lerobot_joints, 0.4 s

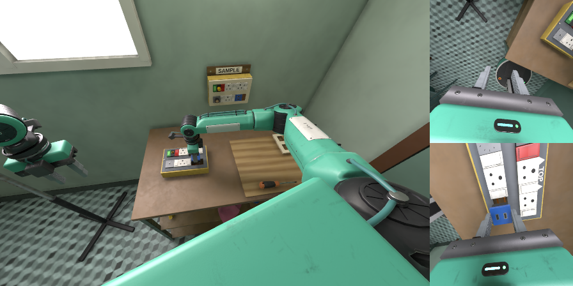R joints 71 32 -88 98 72 -84 -6, 567 -118 111, 0 -1 -100, 95 -30 0, 43. L joints 89 59 -81 119 93 -97 60, 497 279 316, 0 1 -100, -1 -100 -1, 48. Torso joints 704. Base. Head -24 49. Camera 128 -30 713, 60 -27 -75, -41 -91 0
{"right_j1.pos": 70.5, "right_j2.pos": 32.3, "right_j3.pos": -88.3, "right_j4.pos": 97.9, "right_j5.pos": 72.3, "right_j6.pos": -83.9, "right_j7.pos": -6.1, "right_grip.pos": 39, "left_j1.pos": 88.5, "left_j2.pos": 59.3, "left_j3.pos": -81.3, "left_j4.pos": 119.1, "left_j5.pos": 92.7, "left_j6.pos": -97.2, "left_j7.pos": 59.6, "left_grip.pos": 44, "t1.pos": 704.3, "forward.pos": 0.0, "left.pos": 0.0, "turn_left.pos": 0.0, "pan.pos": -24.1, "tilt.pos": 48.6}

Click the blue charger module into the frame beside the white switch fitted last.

{"right_j1.pos": 70.4, "right_j2.pos": 31.2, "right_j3.pos": -88.6, "right_j4.pos": 96.8, "right_j5.pos": 72.1, "right_j6.pos": -83.2, "right_j7.pos": -5.9, "right_grip.pos": 31, "left_j1.pos": 88.5, "left_j2.pos": 59.3, "left_j3.pos": -81.3, "left_j4.pos": 119.1, "left_j5.pos": 92.7, "left_j6.pos": -97.2, "left_j7.pos": 59.5, "left_grip.pos": 44, "t1.pos": 704.3, "forward.pos": 0.0, "left.pos": 0.0, "turn_left.pos": 0.0, "pan.pos": -24.0, "tilt.pos": 48.7}
